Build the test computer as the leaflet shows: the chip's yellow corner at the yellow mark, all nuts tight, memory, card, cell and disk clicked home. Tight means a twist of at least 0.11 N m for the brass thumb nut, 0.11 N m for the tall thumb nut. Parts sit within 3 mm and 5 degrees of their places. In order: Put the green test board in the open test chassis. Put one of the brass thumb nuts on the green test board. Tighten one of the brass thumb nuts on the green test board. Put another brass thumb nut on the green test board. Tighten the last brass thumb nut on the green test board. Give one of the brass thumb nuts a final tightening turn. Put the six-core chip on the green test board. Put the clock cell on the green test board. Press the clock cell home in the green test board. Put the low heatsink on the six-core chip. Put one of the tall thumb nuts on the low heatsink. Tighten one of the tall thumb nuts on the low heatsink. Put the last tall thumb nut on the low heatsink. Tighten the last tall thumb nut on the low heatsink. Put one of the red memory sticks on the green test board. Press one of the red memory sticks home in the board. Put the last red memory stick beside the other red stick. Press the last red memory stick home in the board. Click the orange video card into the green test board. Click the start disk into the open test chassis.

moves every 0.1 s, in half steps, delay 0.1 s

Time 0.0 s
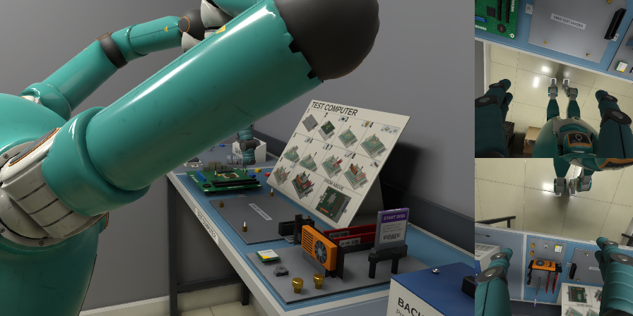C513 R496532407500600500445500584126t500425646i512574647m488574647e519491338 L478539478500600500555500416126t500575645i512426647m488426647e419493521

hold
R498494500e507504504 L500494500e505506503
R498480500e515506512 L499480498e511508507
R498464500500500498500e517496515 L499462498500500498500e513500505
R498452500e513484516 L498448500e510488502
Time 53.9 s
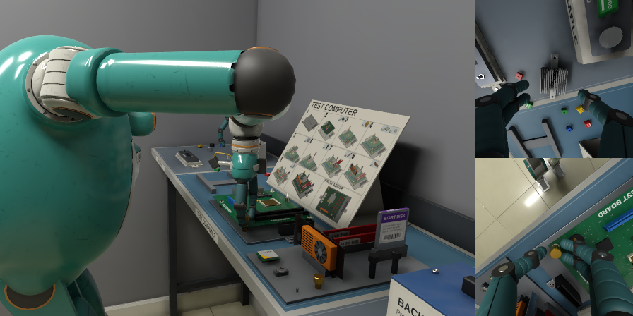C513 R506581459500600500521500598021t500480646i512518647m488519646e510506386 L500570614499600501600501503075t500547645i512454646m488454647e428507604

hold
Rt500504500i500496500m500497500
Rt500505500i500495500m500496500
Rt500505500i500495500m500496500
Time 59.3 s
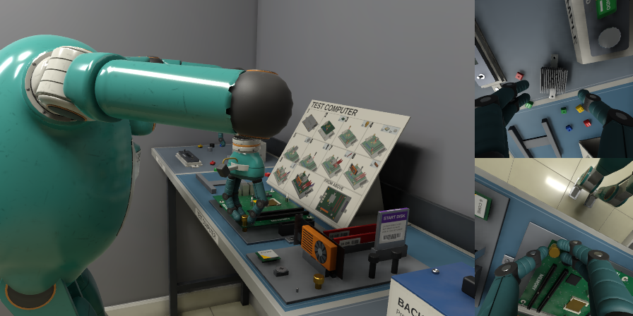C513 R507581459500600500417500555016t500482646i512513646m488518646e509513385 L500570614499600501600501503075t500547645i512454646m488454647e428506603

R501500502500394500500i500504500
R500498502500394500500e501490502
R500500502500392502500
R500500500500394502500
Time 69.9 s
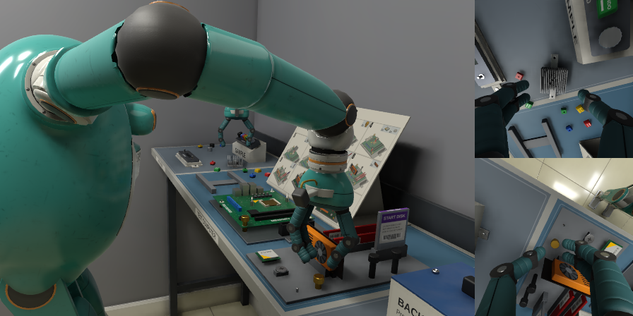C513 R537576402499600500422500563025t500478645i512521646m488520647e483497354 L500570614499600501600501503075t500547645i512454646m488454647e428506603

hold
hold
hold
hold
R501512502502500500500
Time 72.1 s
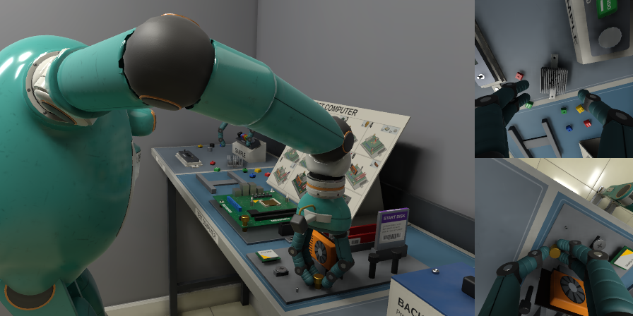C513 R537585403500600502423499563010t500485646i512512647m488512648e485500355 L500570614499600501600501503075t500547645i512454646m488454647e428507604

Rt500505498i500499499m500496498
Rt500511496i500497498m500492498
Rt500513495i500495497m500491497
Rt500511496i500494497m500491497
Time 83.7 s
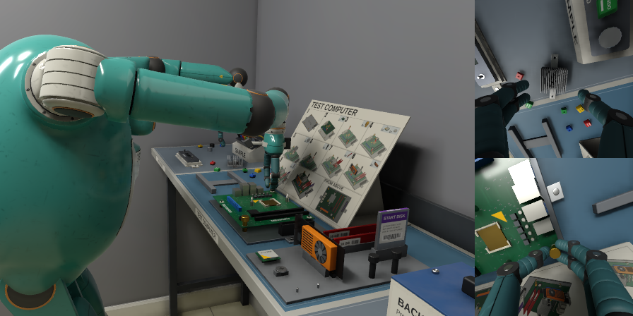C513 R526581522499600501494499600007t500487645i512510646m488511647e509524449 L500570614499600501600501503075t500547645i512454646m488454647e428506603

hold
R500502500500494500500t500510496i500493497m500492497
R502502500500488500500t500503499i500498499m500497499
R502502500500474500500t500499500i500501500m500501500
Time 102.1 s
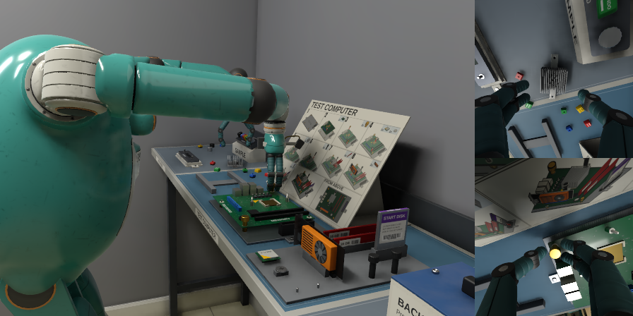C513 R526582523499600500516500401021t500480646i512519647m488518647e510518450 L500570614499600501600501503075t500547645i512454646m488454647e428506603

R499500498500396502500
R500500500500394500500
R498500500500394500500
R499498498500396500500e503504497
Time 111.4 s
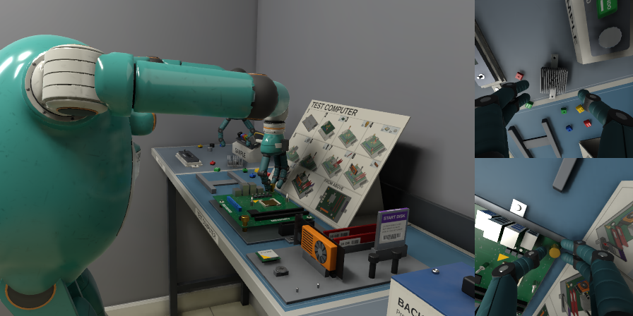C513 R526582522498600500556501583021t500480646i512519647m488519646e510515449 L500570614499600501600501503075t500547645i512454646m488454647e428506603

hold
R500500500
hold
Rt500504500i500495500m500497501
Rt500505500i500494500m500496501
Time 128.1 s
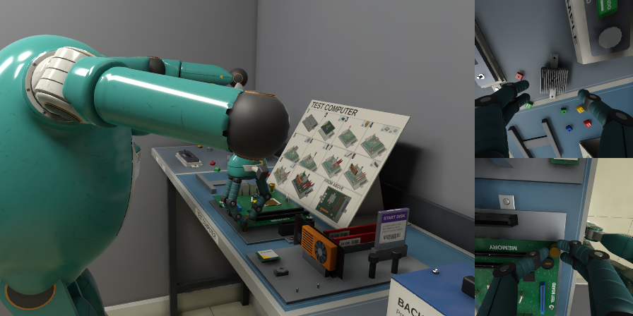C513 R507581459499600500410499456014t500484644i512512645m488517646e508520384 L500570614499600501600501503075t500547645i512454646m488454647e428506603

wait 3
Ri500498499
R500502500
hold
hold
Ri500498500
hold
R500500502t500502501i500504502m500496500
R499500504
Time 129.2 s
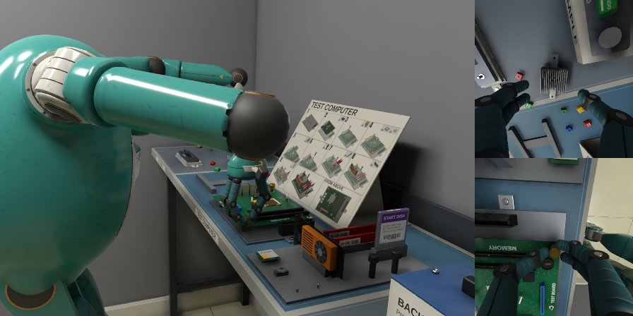C513 R507581459499600500410499456013t500484644i512511645m488517646e508520384 L500570614499600501600501503075t500547645i512454646m488454647e428506603

R501500504t500498501m500496500
R499500504m500495500
hold
R500500500m500495500
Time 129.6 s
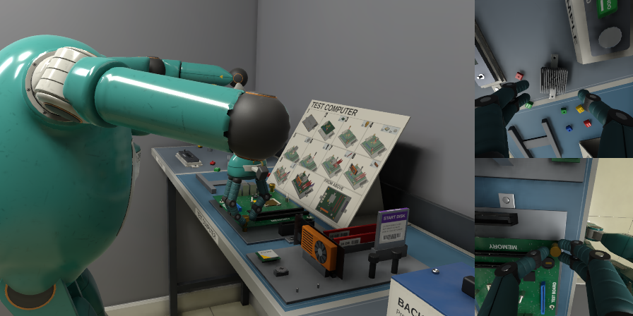C513 R507581460499600500410499456014t500483645i512515647m488513646e509520385 L500570614499600501600501503075t500547645i512454646m488454647e428506603

Rm500495500
Rt500507498i500495498m500495498
R502500500500508500500t500520491i500484494m500486493
R502500500500520500500t500531483i500475488m500477487
R502500500500526500500t500528483i500475488m500477487
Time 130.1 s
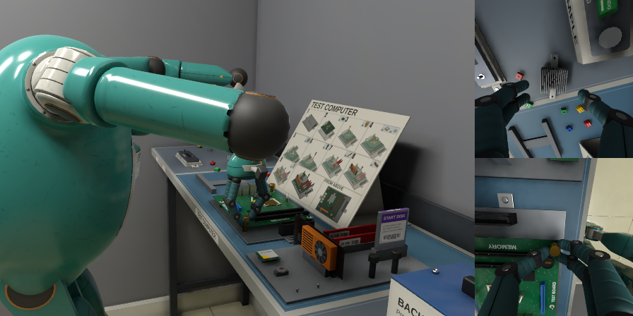C513 R507581460499600500409499458007t500486644i512513646m488508646e509520385 L500570614499600501600501503075t500547645i512454646m488454647e428506603

R500498500500526498500t500523488i500479491m500482491
R500498498500522498500t500525485i500476488m500483491
R500498498500514500500t500528483i500473486m500482490
R500498498500508500500t500529481i500472485m500481489
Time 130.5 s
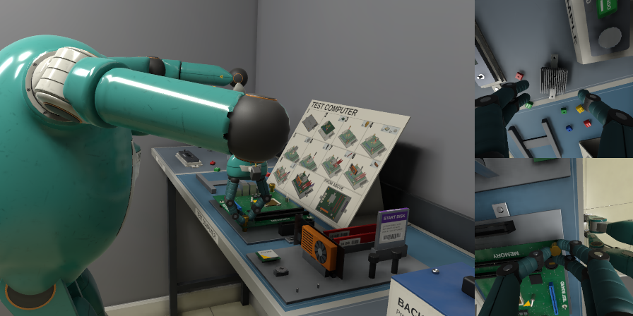C513 R507581460499600501403499475003t500488644i512513646m488504644e508521385 L500570614499600501600501503075t500547645i512454646m488454647e428506603

hold
Rm500481490
Ri500471485m500487493
hold
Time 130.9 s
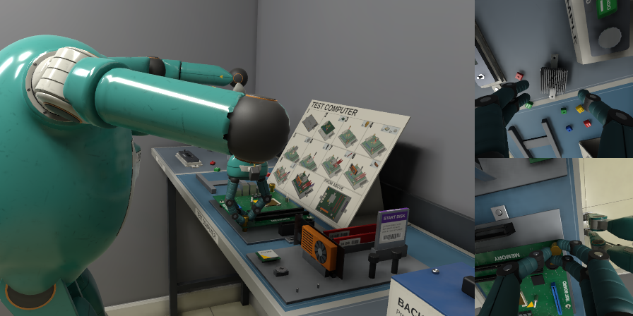C513 R507582460499600500402499478001t500489643i512513646m488500643e508521385 L500570614499600501600501503075t500547645i512454646m488454647e428506603

Rt500516492i500484493m500494497
Rt500500499i500499500m500500499
Rt500499500i500501500m500501500
Rt500498500i500503500m500502500
Rt500497500i500503500m500504500
Ri500503500
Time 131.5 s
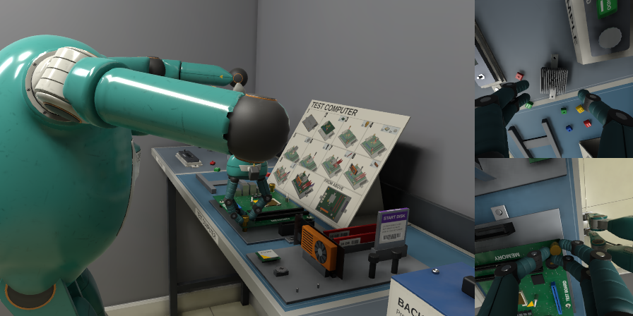C513 R507581461499600501402499479006t500486644i512516647m488502643e508521385 L500570614499600501600501503075t500547645i512454646m488454647e428506603

Rm500504500
Rt500501499i500501499
Rm500504500
Rt500502500
Rm500504501
hold
R499488496i500499500
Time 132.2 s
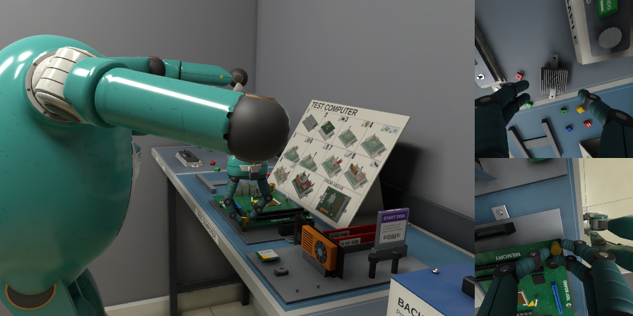C513 R507581461499600501402500479009t500485643i512518646m488505642e508521385 L500570614499600501600501503075t500547645i512454646m488454647e428506603

R499468496
R502460484
R506470467500496500500t500499500m500504501
R511486457500494500500t500497501i500500501m500508502
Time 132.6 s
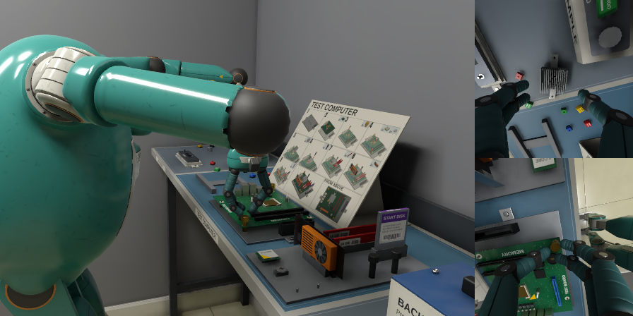C513 R507576459499600501402499479010t500486644i512518646m488508643e508518383 L500570614499600501600501503075t500547645i512454646m488454647e428506603

R511496457500494502500t500496502i500501501m500508503
R509500463m500507502
R505500472500498500500t500497501
R502500484e491486485
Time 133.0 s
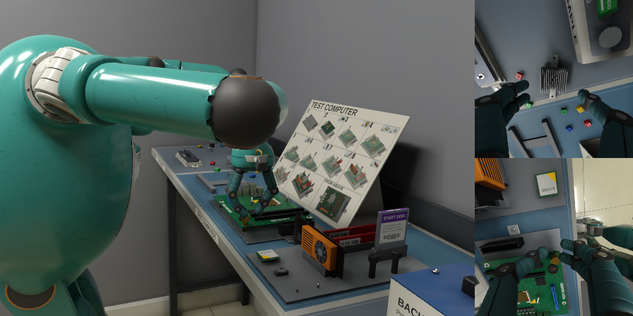C513 R510574450499600501403499475017t500482645i512518647m488516646e504514375 L500570614499600501600501503075t500547645i512454646m488454647e428506603

hold
hold
Rm500501500
hold
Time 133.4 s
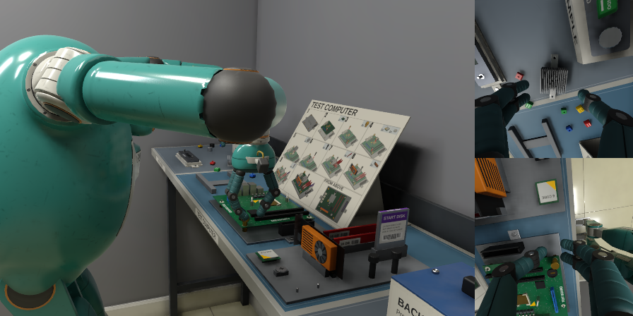C513 R510574448499600501403499475020t500481645i512518647m488518646e503512373 L500570614499600501600501503075t500547645i512454646m488454647e428506604

Rt500497501i500503501m500503501
Rt500484504i500516504m500516504
Rt500467505i500533504m500535505
Rt500453500i500547500m500543501
Rt500463497i500538497m500540496
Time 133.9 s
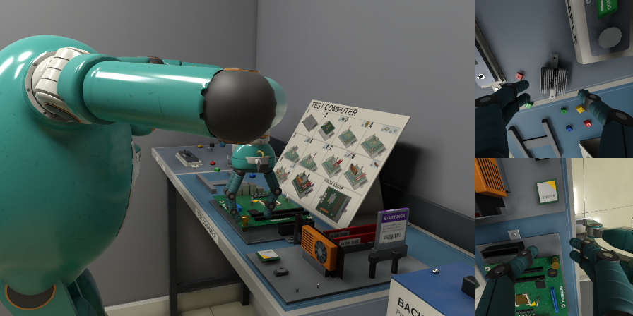C513 R510574448499600501403499475066t500458651i512540651m488541652e503512373 L500570614499600501600501503075t500547645i512454646m488454647e428506603

Rt500477495i500526495m500525495
Rt500489497
hold
Rt500497499
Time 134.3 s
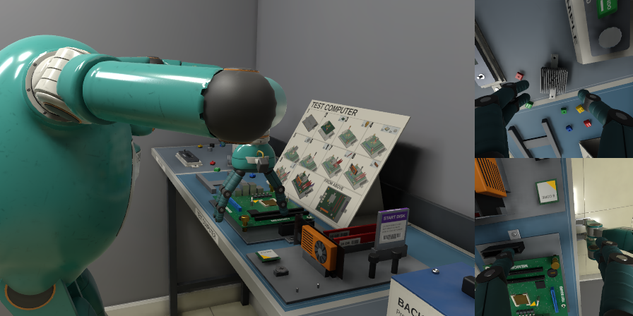C513 R510574448499600501403499475126t500426646i512573647m488573647e503512373 L500570614499600501600501503075t500547645i512454646m488454647e428506603

R501500494500498500500t500505500i500495500m500495500
R506500477500496500500t500512500i500488500m500488500
R510500459500496500500i500489500m500489500
R510500451500496500500t500509499i500490499m500490499
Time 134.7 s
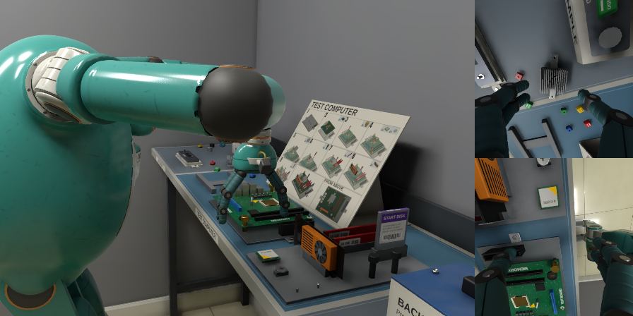C513 R511574445499600501404499473114t500434646i512565647m488564647e501511371 L500570614499600501600501503075t500547645i512454646m488454647e428506603

R510500451500494500500t500507499i500489499m500490499
R512500453t500506500i500489500m500489500
R511500455500496500500t500506500i500488500m500488500
R511502457502494500500t500507500i500487497m500487497
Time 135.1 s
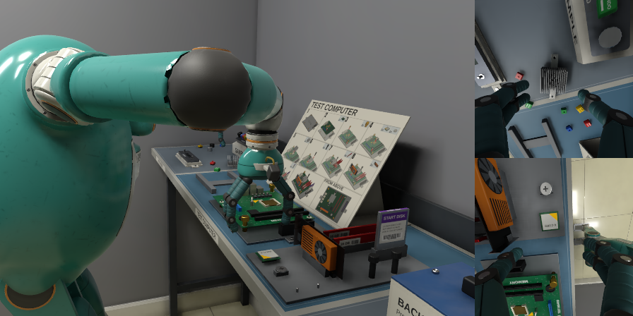C513 R513574434499600501405499470093t500442646i512552647m488552647e494507363 L500570614499600501600501503075t500547645i512454646m488454647e428506603

R510506461t500508500i500488493m500488493
R506512468500498498500t500508500i500487486m500487486
R504518476t500508498i500489487m500489487
R503524486500498500500t500509494i500496493m500497493
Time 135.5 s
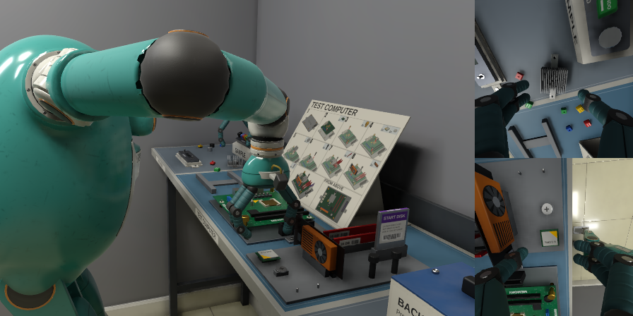C513 R515576426500600502406500467066t500451646i512535636m488534636e488503357 L500570614499600501600501503075t500547645i512454646m488454647e428506603

R501526496t500509491i500497497m500498497
R500522500t500511488
R500518502t500512493i500498499m500498499
R500510500t500498501i500501499m500500499
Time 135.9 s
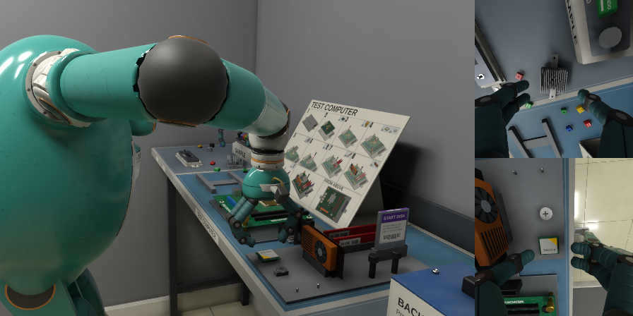C513 R515581425499600502406500466049t500465635i512531631m488531631e488505357 L500570614499600501600501503075t500547645i512454646m488454647e428506604

R500504500t500498499i500500499m500500499
Rt500500495
Rt500506496i500496499m500496499
Rt500513496i500490497m500490497
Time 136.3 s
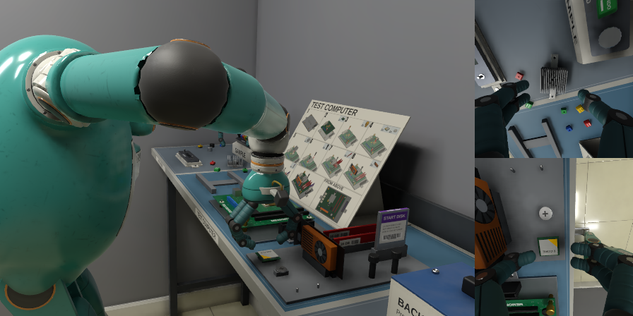C513 R515582425499600502406500466047t500466632i512531630m488531630e488506357 L500570614499600501600501503075t500547645i512454646m488454647e428506603

Rt500501498i500501500m500500501
Rm500503501
Rt500495500
Ri500502501
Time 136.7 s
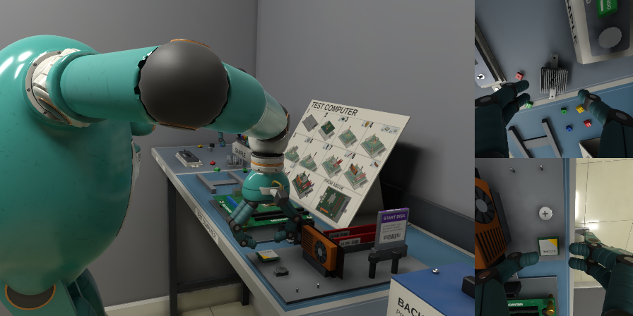C513 R515582425499600502406500466042t500470629i512529630m488529630e488506357 L500570614499600501600501503075t500547645i512454646m488454647e428506603

hold
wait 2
R502510500498498500500
R502518500
R501520502500498500500
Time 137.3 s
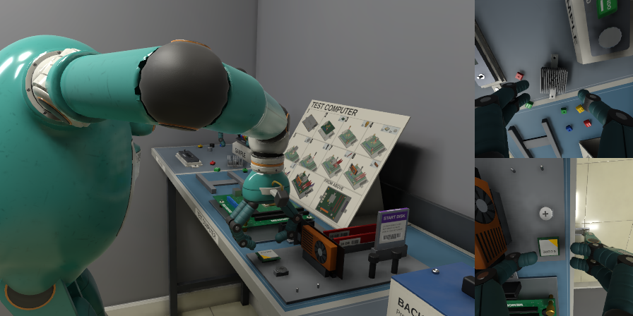C513 R516583425500600501406500466045t500469630i512530631m488530630e488506357 L500570614499600501600501503075t500547645i512454646m488454647e428506603

R501520502
R502518500
R502516500500498500500
hold
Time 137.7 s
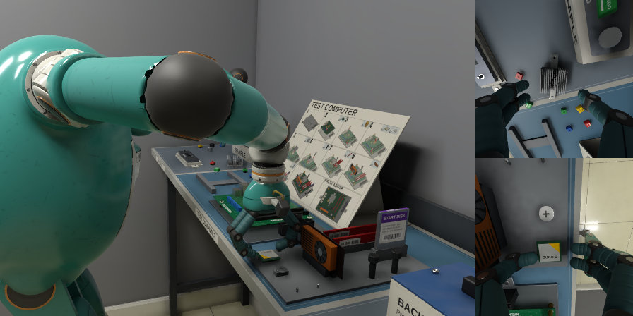C513 R516587426500600501406500465045t500469630i512530631m488530630e489509358 L500570614499600501600501503075t500547645i512454646m488454647e428506603

hold
R500500500
hold
Rt500506500i500496500m500496500
Rt500507500i500495500m500495500
Ri500495500m500495500
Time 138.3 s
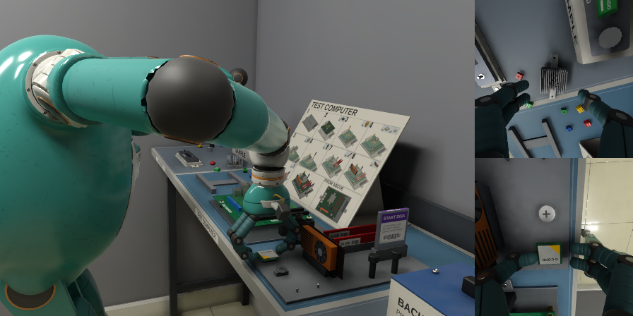C513 R516588426499600501407500464043t500470630i512530631m488529630e490510358 L500570614499600501600501503075t500547645i512454646m488454647e428506603

Rt500503500i500495500m500495500
Rt500502500i500495500m500495500
Ri500495500m500495500
Rt500502500i500495500m500495500
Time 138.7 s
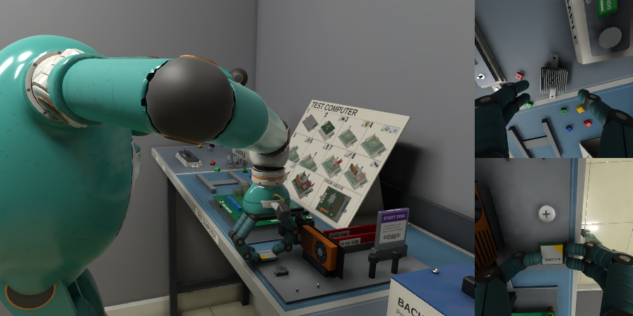C513 R516588426499600501407500464031t500476630i512523631m488523630e490510358 L500570614499600501600501503075t500547645i512454646m488454647e428506603

Rt500503500i500495500m500495500
Rt500504500i500495500m500495500
Rt500500499i500499500m500499500
Rt500502498i500499499m500499499
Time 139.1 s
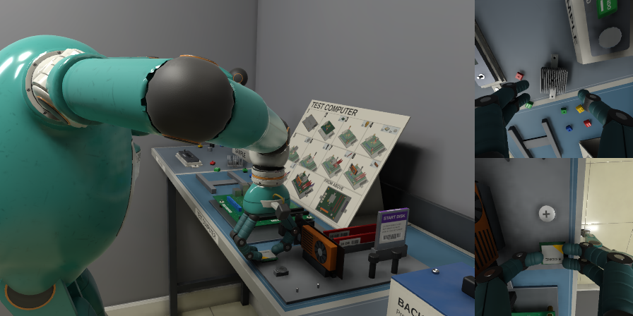C513 R516588426500600501407500464025t500477630i512519631m488519631e489509358 L500570614499600501600501503075t500547645i512454646m488454647e428506603

Ri500498498m500498498
Rt500504498i500497499m500497499
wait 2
R500494500
R500486500
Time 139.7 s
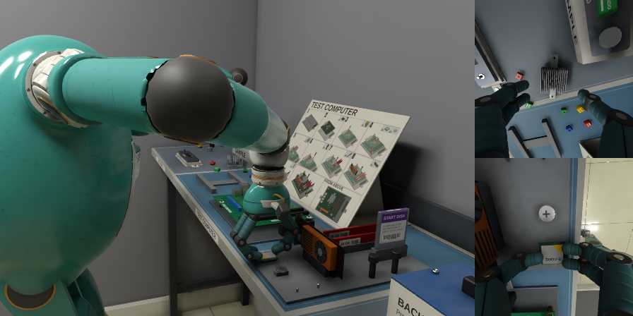C513 R516588426499600501407500464025t500477630i512519631m488519631e489509358 L500570614499600501600501503075t500547645i512454646m488454647e428507603

R502476500
R500468502500502500500
R498456510500506500500
R497450522500514500500
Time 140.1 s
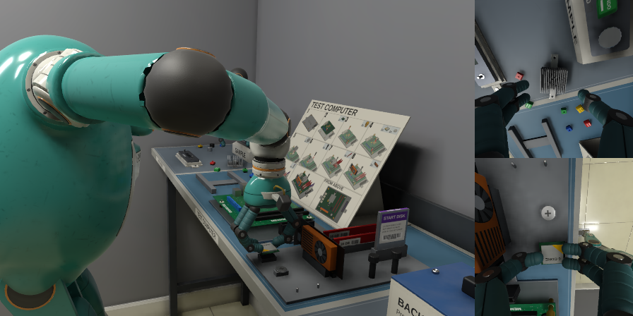C513 R516583426500600501406500465025t500477629i512519631m488519631e489507358 L500570614499600501600501503075t500547645i512454646m488454647e428506604

R495464552500532500500e531506531
R491484584500550500500e556530555
R493496599500560500500e564542574
R499500603500564500500e563544584
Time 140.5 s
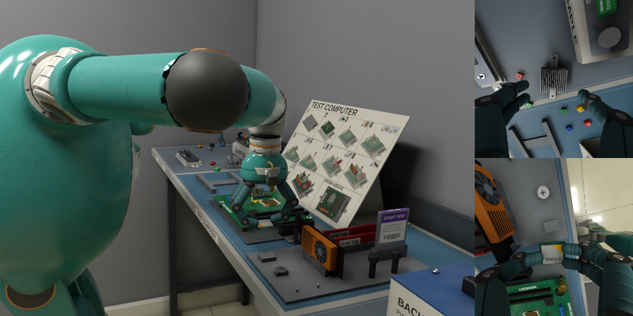C513 R515576437500600501401500488025t500477629i512519631m488519631e496509364 L500570614499600501600501503075t500547645i512454646m488454647e428506603

R507496603500566500500
R512502600502566500500
R518498601502566499500
R520498600500566500500
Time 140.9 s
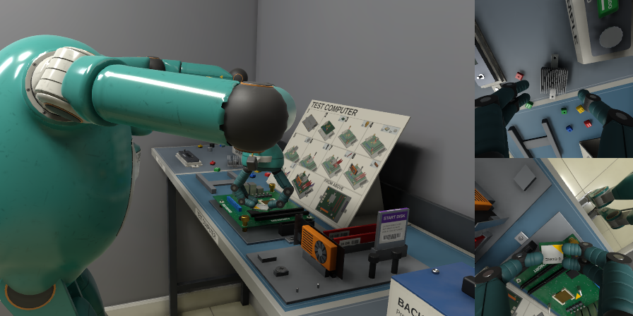C513 R516575460500600501407499536025t500477629i512519631m488519631e509518384 L500570614499600501600501503075t500547645i512454646m488454647e428506603

R520498600500564500500
R520498600502564500500
R520502594502562500500
R518506585500556498500
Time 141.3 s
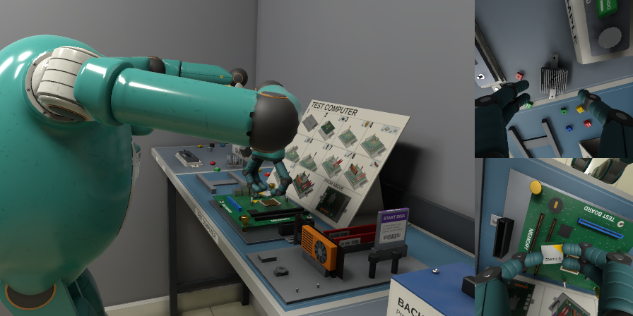C513 R521575485499600501440499580025t500477629i512519631m488519631e515522412 L500570614499600501600501503075t500547645i512454646m488454647e428506603

R513518563500540498500
R507528537502524499500
R504530517502512500500
R501524504t500504499m500496498
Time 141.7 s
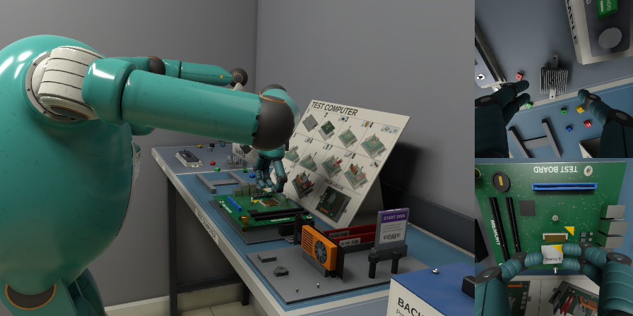C513 R523579497500600501463499593025t500477629i512519631m488519631e515525421 L500570614499600501600501503075t500547645i512454646m488454647e428506603

R500514500
hold
hold
hold
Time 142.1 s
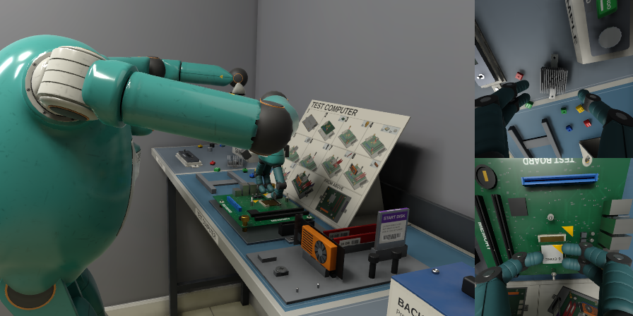C513 R523582497499600501464498593025t500477630i512518631m488518631e515527422 L500570614499600501600501503075t500547645i512454646m488454647e428506603

R500502498
hold
R500500500
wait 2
R498504500
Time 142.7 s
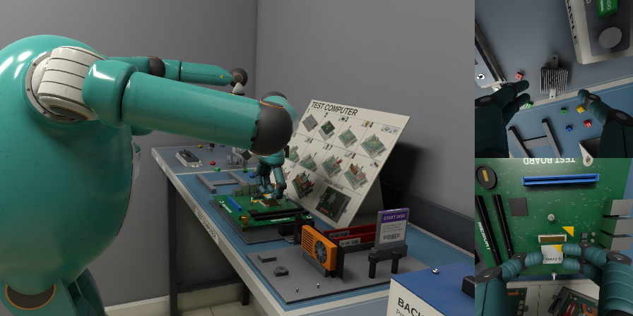C513 R523582497499600502464498593025t500477630i512518631m488518631e515527422 L500570614499600501600501503075t500547645i512454646m488454647e428506603

R498510500498502500500
R498512500
R498510500500500502500
R498508500
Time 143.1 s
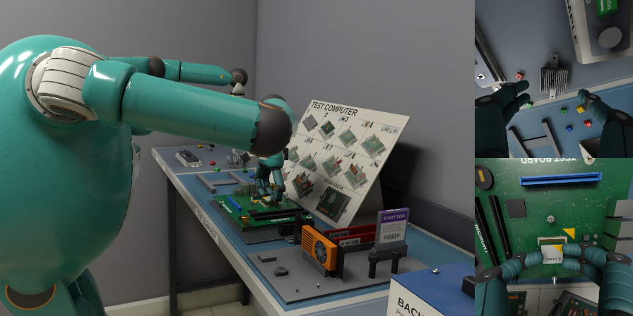C513 R523584497499600501465499594025t500477630i512518631m488518631e514527422 L500570614499600501600501503075t500547645i512454646m488454647e428506603

R500506500
R500506500
R500506500
hold
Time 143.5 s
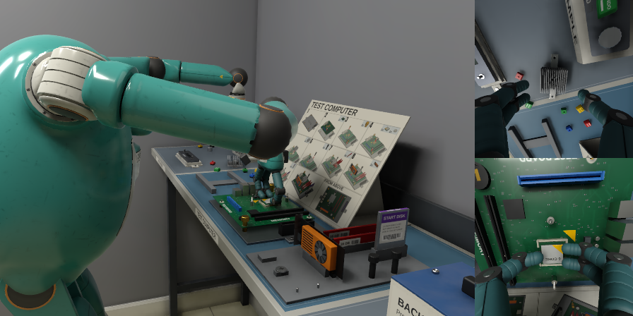C513 R523586497499600501465499594025t500477630i512518631m488518631e514528422 L500570614499600501600501503075t500547645i512454646m488454647e428506603

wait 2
Rt500502499i500498499m500498499
Rt500499500i500499500m500499500
Rt500498500i500502500m500502500
Rt500497500i500503500m500503500
Ri500505500m500505500
Rt500499500
Rt500501500
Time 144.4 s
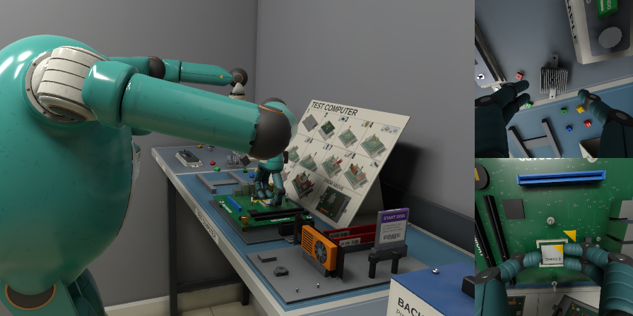C513 R523586497499600501465499594030t500474630i512521631m488521631e514529422 L500570614499600501600501503075t500547645i512454646m488454647e428506603

hold
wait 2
R500498500
R500494500
R500488500
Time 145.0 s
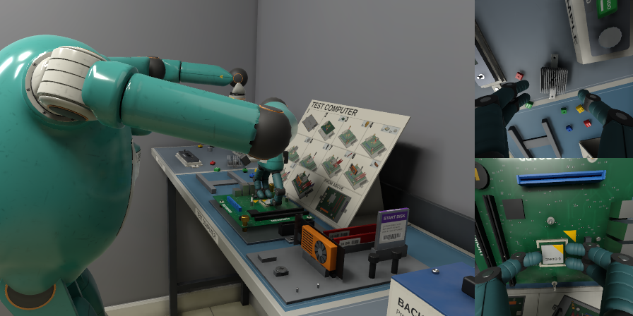C513 R523586497499600501465499594031t500475630i512523631m488523631e514529422 L500570614499600501600501503075t500547645i512454646m488454647e428506603

R500486500
R500486500
R500488500
R500492500
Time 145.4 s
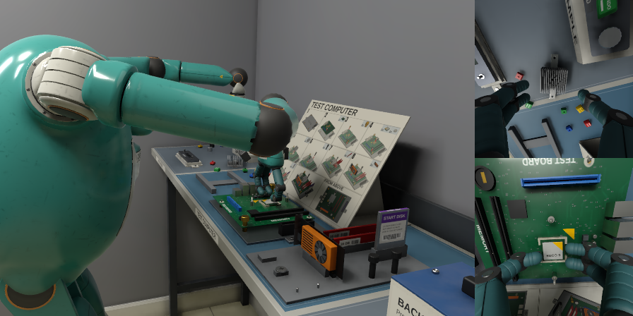C513 R523583497499600501465499594031t500475630i512523631m488523631e515527422 L500570614499600501600501503075t500547645i512454646m488454647e428506603

hold
hold
hold
R500484485500502500500t500502499i500499499m500499499
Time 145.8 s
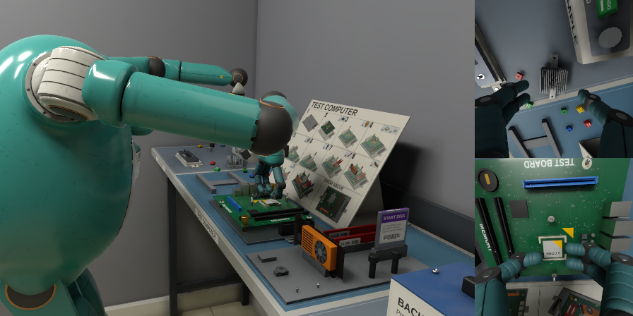C513 R523582497499600501465499594031t500475630i512523631m488523631e515527422 L500570614499600501600501503075t500547645i512454646m488454647e428506603

R500468467t500504498i500498499m500498499
R501474440500506500500t500504500i500497500m500497500
R498490417500508500500t500501500i500499500m500499500
R498498402500508502500t500502499i500498499m500498499e490488407
